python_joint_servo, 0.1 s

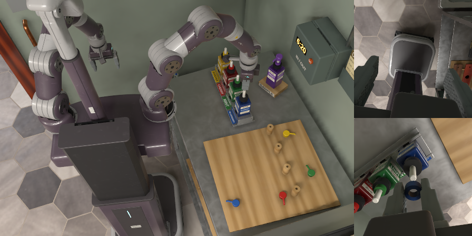R joints 69 20 30 95 0 35 35, 198 -549 246, 0 0 -100, -97 25 0, 24. L joints -22 29 19 103 0 28 22, 411 47 218, 0 0 -100, 0 -100 0, 94. Torso joints 824. Base. Camera -753 -279 1511, 55 2 -84, -9 -99 -8
right.servo_j([1.206, 0.352, 0.523, 1.650, -0.002, 0.615, 0.614])
right.gripper.move(0.024)
left.servo_j([-0.382, 0.514, 0.335, 1.806, 0.000, 0.487, 0.382])
left.gripper.move(0.094)
torso.move(0.824)
base.move(0.000, 0.000, 0.000)

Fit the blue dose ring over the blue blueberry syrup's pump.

right.servo_j([1.204, 0.368, 0.533, 1.644, -0.002, 0.595, 0.616])
right.gripper.move(0.020)
left.servo_j([-0.382, 0.515, 0.335, 1.805, 0.000, 0.488, 0.382])
